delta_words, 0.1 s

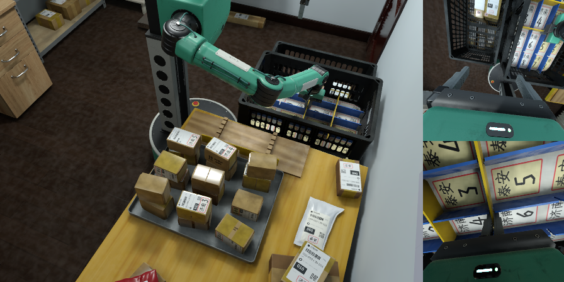R 465 1211 1149, -1 100 0, -92 -1 39, 3. L 427 870 1455, 0 100 0, -39 0 -92, 110. Base. Camera 1916, 0 79 61, 100 0 0

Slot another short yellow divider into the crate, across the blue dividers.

R down 9 tipaway 0 close 3 L right 0 B500500500
